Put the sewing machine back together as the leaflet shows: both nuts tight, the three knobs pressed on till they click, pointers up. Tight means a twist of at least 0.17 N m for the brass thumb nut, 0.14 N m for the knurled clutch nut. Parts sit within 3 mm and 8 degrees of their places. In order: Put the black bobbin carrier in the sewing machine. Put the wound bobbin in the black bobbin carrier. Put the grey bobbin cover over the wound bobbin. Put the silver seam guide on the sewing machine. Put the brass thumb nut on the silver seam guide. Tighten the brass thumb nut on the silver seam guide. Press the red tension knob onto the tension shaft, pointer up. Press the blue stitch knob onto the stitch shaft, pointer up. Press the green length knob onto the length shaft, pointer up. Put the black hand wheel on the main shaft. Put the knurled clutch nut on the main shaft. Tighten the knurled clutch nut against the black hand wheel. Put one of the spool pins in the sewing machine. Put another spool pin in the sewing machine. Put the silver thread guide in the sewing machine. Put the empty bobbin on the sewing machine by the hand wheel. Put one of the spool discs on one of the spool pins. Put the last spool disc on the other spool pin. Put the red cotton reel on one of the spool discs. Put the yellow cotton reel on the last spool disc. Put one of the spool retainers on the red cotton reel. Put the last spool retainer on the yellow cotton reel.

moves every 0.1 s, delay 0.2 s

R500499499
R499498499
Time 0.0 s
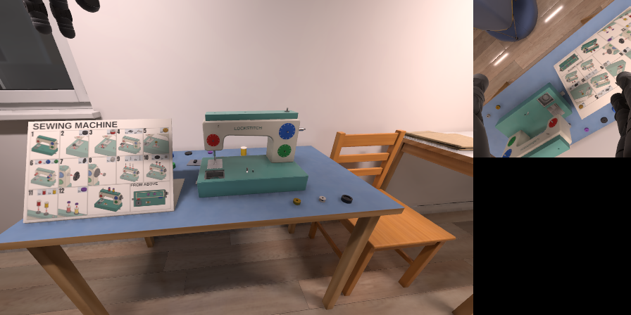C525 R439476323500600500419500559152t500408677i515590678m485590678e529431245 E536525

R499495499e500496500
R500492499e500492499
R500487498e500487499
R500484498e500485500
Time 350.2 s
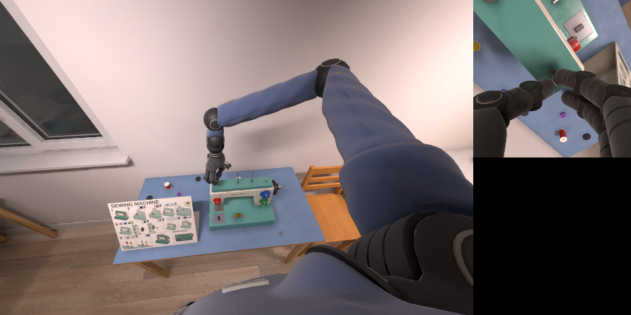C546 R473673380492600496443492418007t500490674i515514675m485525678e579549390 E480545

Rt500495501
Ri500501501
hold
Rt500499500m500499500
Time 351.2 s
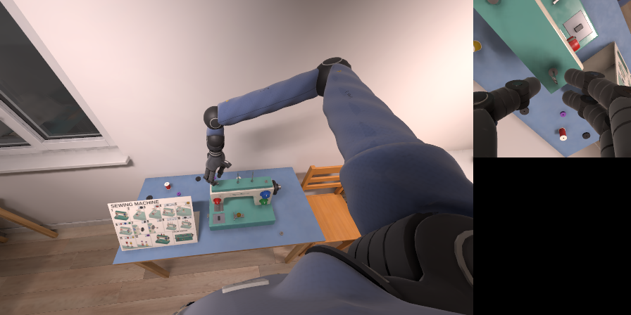C546 R473669380492600496443492418028t500474676i515524678m485525678e580546389 E480545

R501484500
hold
hold
hold
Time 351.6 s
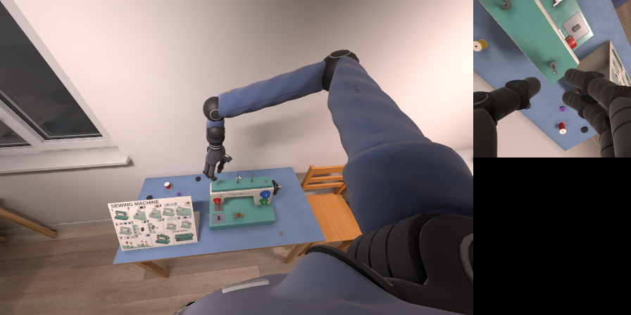C546 R474662381492600496443492418028t500474676i515524678m485525678e582542389 E480545

hold
R500498498t500497501i500504501m500503501
Rt500481506i500519505m500519505
Rt500461506i500543505m500539505
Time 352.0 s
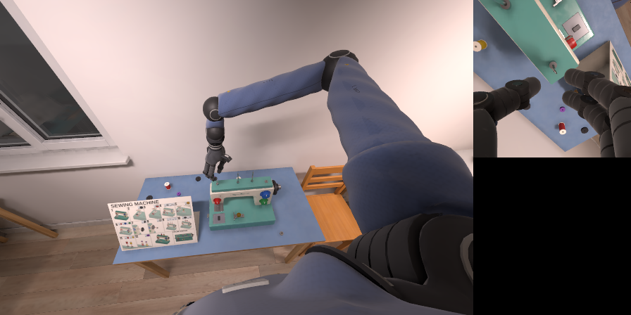C546 R474662381492600496443492418029t500474677i515525678m485525678e582542389 E480545

Rt500446501i500551501m500556500
Rt500455496i500547495m500544496
Rm500530494
Rt500485495i500514496m500513496
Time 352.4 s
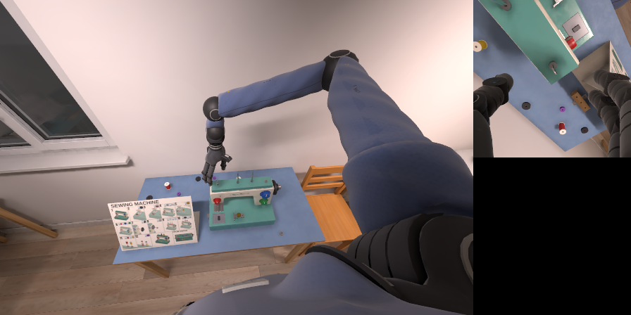C546 R474662381492600496443492418134t500421681i515577682m485578682e582542389 E480545

hold
hold
R502489497t500508500i500492500m500492500
R506479496500501500500t500513500i500488500m500488500e509487496
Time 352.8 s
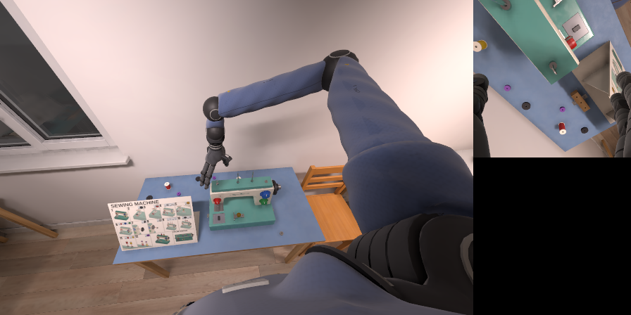C546 R474662381492600496443492418152t500407676i515590678m485590678e582542389 E480545

R513475493500502500500t500512500i500489500
R518476489500503499500t500509499i500490499m500491499
R522480486500504499500t500507499i500490499m500490499
R523484486499505499500t500506500i500489500m500489500e522484492
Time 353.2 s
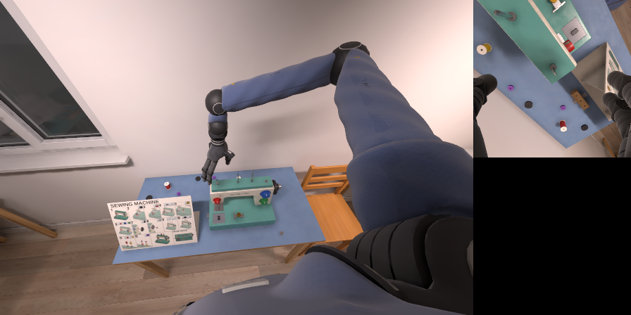C546 R479652378492600496441492420133t500421677i515576679m485577679e588536386 E480545

R525489485499506499500t500506500i500488500m500489500e521477490
R525491484500506498500t500507500i500488500m500488500e522484491
R527495483499506498500t500508500i500488500m500489500e525496490
R527498484499507498500t500508500i500488500m500488500
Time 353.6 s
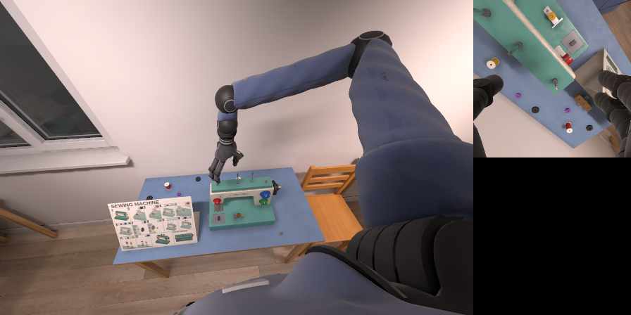C546 R490648372493600497434493425111t500429677i515562678m485563678e597529383 E480545

R527504484500508498500t500509500i500488500m500488500
R526507484500508499500t500509500i500488495m500488497
R525511485500508499500t500509500i500488489m500488491
R523514486500508498500t500509500i500487483m500487485
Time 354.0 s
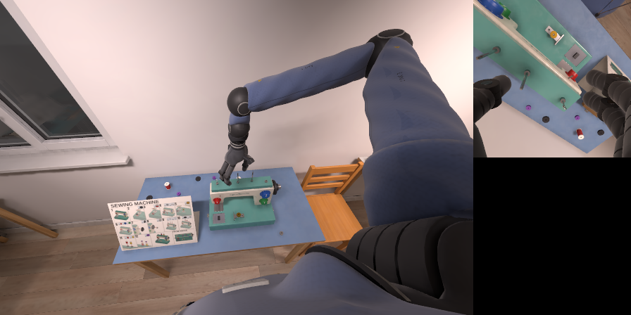C546 R502649366494600497426494433086t500440677i515547677m485548678e607530379 E480545

R522517486500507498500t500509500i500489487m500488485
R521518487500506499500t500512493i500490493m500490491e520512492
R521519487500506499500t500512488i500492498m500491496
R520520488500506499500t500512484m500497499
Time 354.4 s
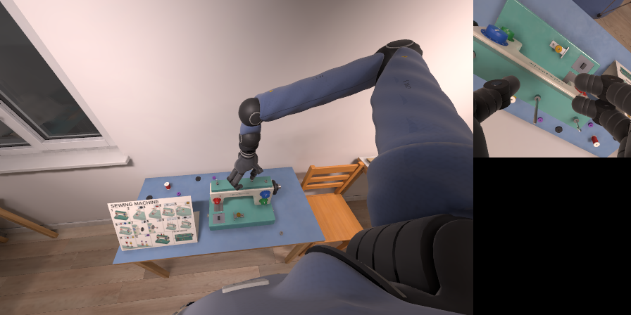C546 R512657361495600498419495442058t500452675i515532661m485532661e615535376 E480545

R519521488500505499500t500512488m500496500
R519521489500505499500t500509494m500498500
R519522489500505499500t500507498
R519522489500504499500t500498503
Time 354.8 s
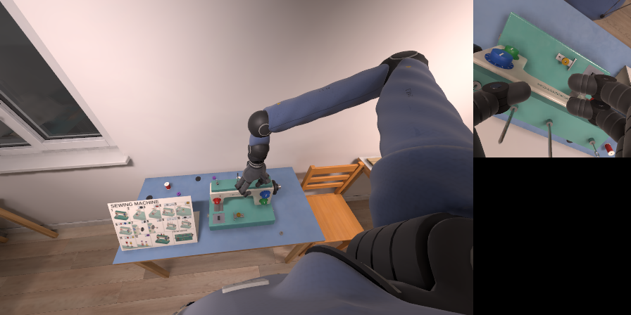C546 R521666356496600498414496449037t500468659i515526660m485527660e621542374 E480545

R518522489501504499500t500495503i500498499m500497499
R518522489501504499500t500503499i500500499m500499500
R518523489500504499500i500501500
R518523490500504500500i500501500m500501500
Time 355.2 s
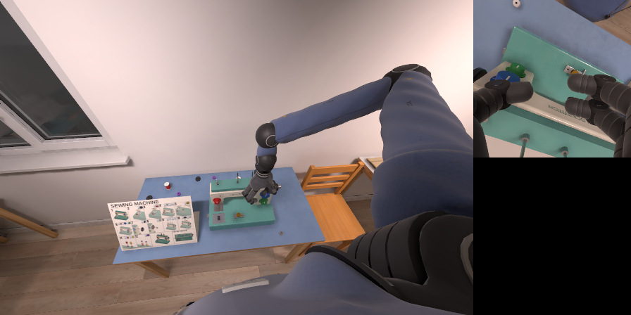C546 R529677352498600499411497454036t500467661i515525660m485525660e627550371 E480545

R517523490501504500500
R518523490501503500500
R517523490500503499500
R517523490500503499500
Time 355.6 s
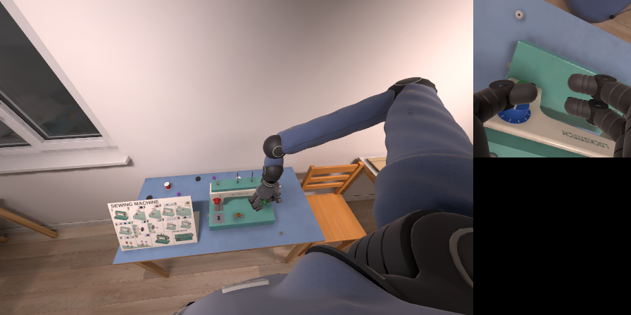C546 R537687349498600499409498459031t500472659i515526660m485526660e634557366 E480545

R517523491501503500500
R517524491501503500500
R517524490500503500500
R517524491500502500500
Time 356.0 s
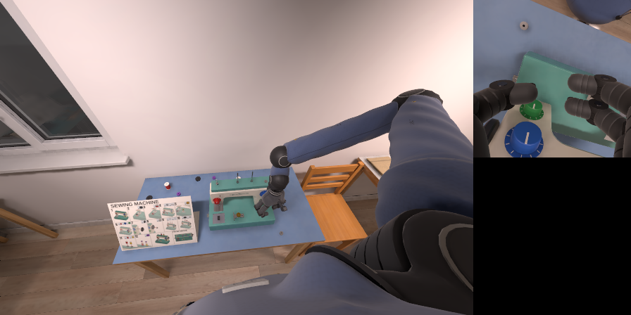C546 R544698345499600499407499463031t500472659i515526660m485526660e640564362 E480545

R517524492501502500500
R516524491501502500500
R517524491500503500500
R517524491500503500500
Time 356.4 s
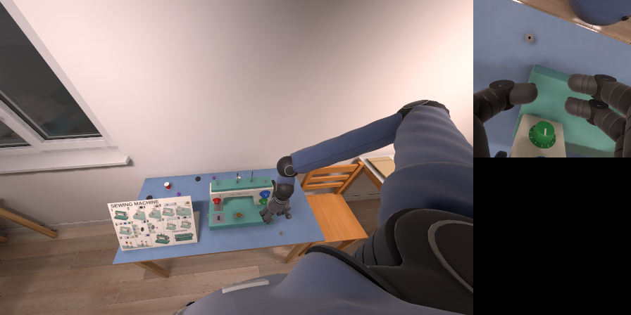C546 R552709342499600499406499466031t500472659i515526660m485526660e645570356 E480545

R516524492501502500500
R516525492501502500500e518516479
R515525492e518517478
R516525492500502500500e513512483
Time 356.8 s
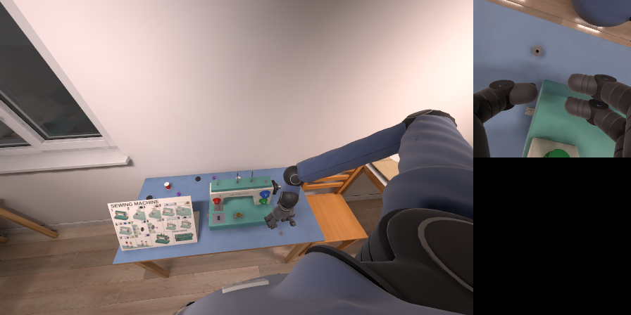C546 R559721339500600500405500470031t500472659i515526660m485526660e650576350 E480545

R514525493e510508488
R513525493501502500500e508508490
R510523494e505508493
R507519496e504506495
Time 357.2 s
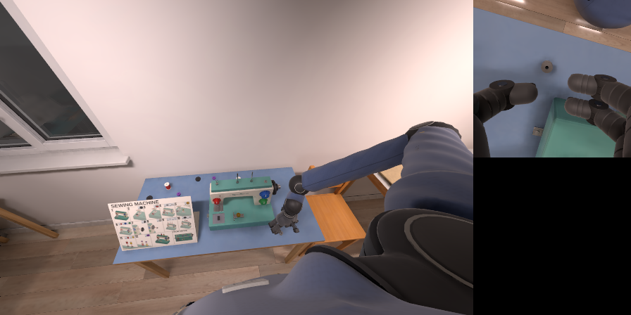C546 R566733337500600500404500472031t500472659i515526660m485526660e653581346 E480545

R503510497
hold
R499498499
hold
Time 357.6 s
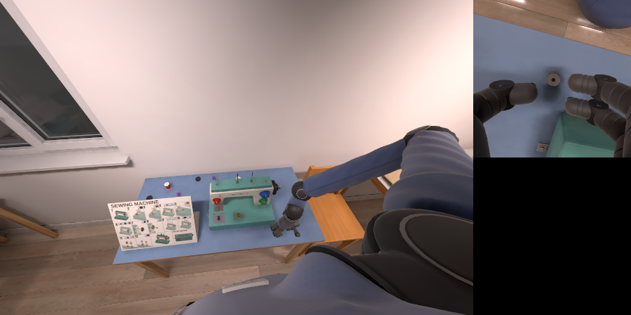C546 R568738336500600500404500473031t500472659i515526660m485526660e653583345 E480545

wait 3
R498498499
hold
R499499499
hold
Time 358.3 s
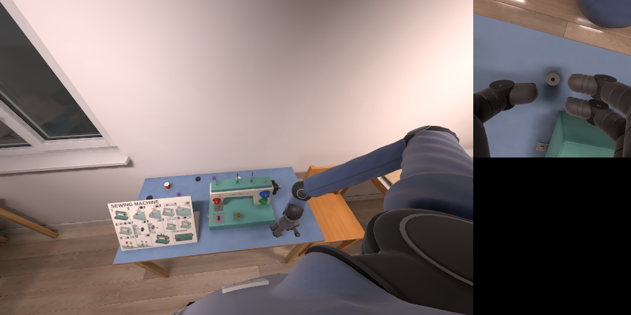C546 R567738336500600500404500473031t500472659i515526660m485526660e653583345 E480545

hold
R499511500
R499523500
R500526499
R500522499
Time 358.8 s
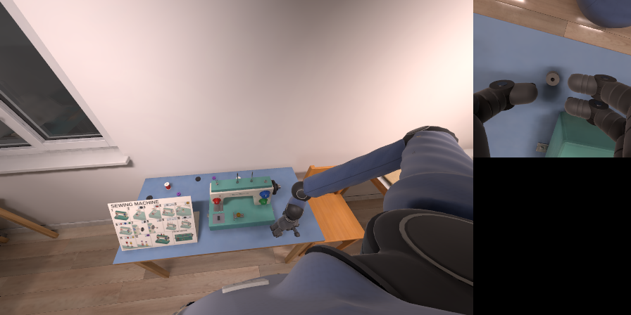C546 R567742336500600500404500473031t500472659i515526660m485526660e651586347 E480545

R500515499e494507503
R499508499
R499503499
hold
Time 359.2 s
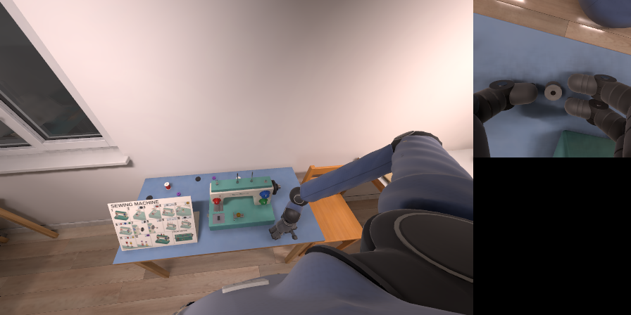C546 R568751336500600500404500473031t500472659i515526660m485526660e648590348 E480545

hold
hold
hold
R499500499
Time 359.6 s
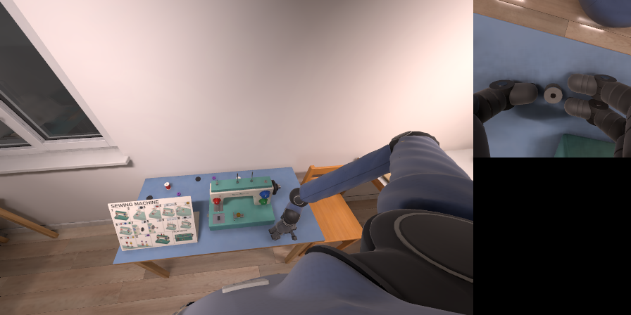C546 R568752336500600500404500473031t500472658i515526659m485525659e648590348 E480545

R499502499m500501501
hold
Ri500500501
Rt500500501
hold
Rt500504501i500497501m500497501
R499500500t500505501i500496501m500496501
R499499500i500496501
Rt500503500i500495500m500495500
Rt500503500i500495500m500495500
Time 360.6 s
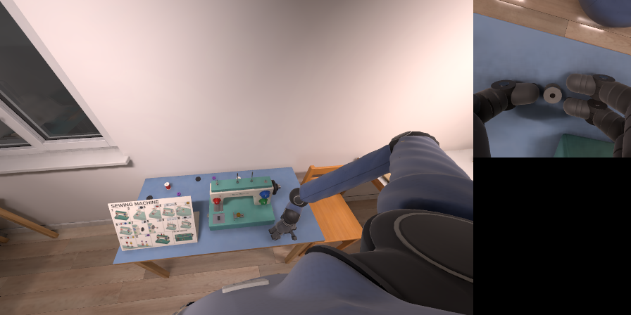C546 R568751337500600500404500473025t500476659i515523660m485523660e648590348 E480545

Ri500495500m500495500
Rt500503500i500495500m500495500
Rt500503500i500495500m500495500
Rt500504500i500495500m500495500
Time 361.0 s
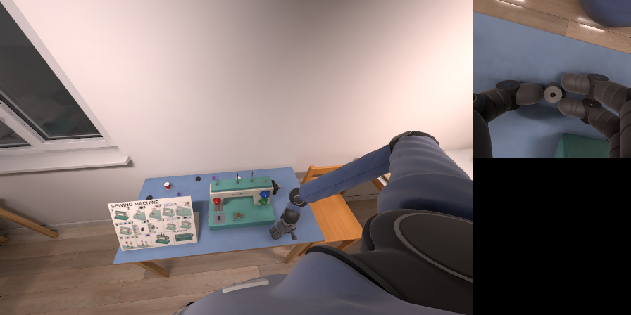C546 R567751336500600500404500473016t500479659i515518660m485517660e648590348 E480545

Rt500504500i500495500m500495500
Rt500500499i500500499m500500499
Rt500501499i500499499m500499499
Rt500503497i500498498m500498498
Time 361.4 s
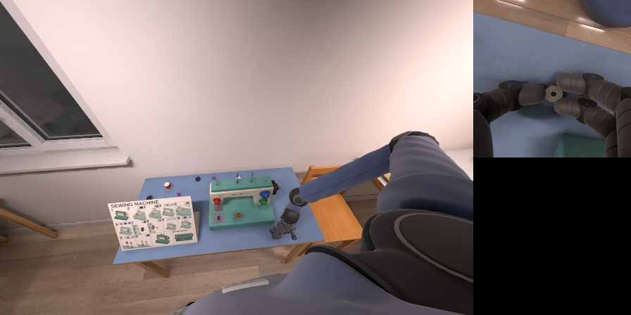C546 R567751336500600500404500473010t500481659i515514660m485513660e648590348 E480545

R499498500t500504498i500497499
R499496500t500505498i500496499m500496499
R500494499t500504499
R500493499
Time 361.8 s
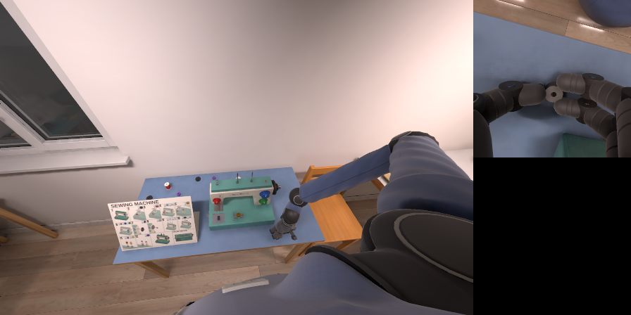C546 R567751337500600500404500473009t500482657i515514660m485513659e648590348 E480545

R499491499i500496498m500496498
R499489499
R500489499
R500490499
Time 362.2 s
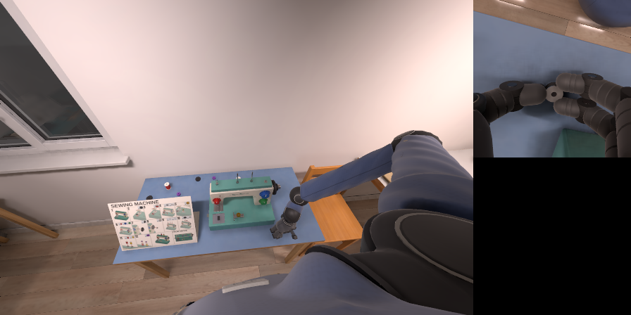C546 R567748337500600500404500473009t500482658i515513660m485513660e649588347 E480545

hold
R499497499
hold
hold
